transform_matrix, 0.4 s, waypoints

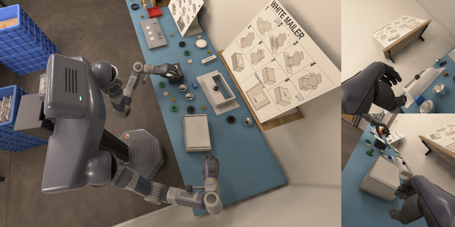R 518 -226 917, 9 30 -95, 27 91 31, 31, tips 15 24 125, 21 70 125, 4 70 125, -12 71 121, -28 73 109. L 432 339 935, 75 -17 -63, -61 19 -77, 34, tips 15 -23 125, 21 -71 126, 4 -71 125, -13 -72 122, -27 -74 109. Base. Camera 341 -281 1824, 3 38 -93, 99 -14 -2
right matrix: -0.959 0.271 0.087 0.518 0.285 0.911 0.298 -0.226 0.001 0.311 -0.951 0.917; gripper: 0.031; thumb: 0.015 0.024 0.125; index: 0.021 0.070 0.125; middle: 0.004 0.070 0.125; ring: -0.012 0.071 0.121; little: -0.028 0.073 0.109
left matrix: -0.256 -0.605 0.754 0.432 -0.966 0.192 -0.174 0.339 -0.039 -0.773 -0.634 0.935; gripper: 0.034; thumb: 0.015 -0.023 0.125; index: 0.021 -0.071 0.126; middle: 0.004 -0.071 0.125; ring: -0.013 -0.072 0.122; little: -0.027 -0.074 0.109
base: 0.000 0.000 0.000

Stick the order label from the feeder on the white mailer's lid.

right matrix: -0.959 0.271 0.088 0.518 0.285 0.911 0.298 -0.226 0.001 0.311 -0.951 0.917; thumb: 0.015 0.023 0.124; little: -0.028 0.072 0.109
left matrix: 0.143 -0.565 0.813 0.325 -0.990 -0.074 0.122 0.414 -0.009 -0.822 -0.570 0.894; thumb: 0.015 -0.022 0.125; index: 0.021 -0.072 0.126; middle: 0.004 -0.072 0.125; little: -0.027 -0.075 0.109
